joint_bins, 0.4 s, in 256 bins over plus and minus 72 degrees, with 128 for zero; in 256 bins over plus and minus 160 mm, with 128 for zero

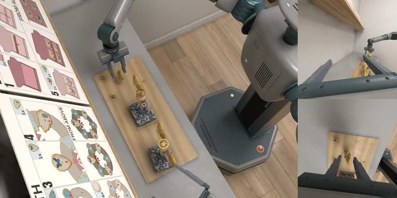R joints 104 47 -118 93 -73 65 123, 639 -296 99, 0 18 -98, -99 -11 -2, 48. L joints 25 62 -16 109 -52 39 -42, 633 285 288, 53 -85 -7, -82 -53 23, 128. Torso joints 697. Base. Camera 728 412 1404, -12 -37 -92, -94 35 -1

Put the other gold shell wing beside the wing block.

124 126 125 127 126 122 129 97 128 128 128 128 128 128 128 255 128 128 128 128
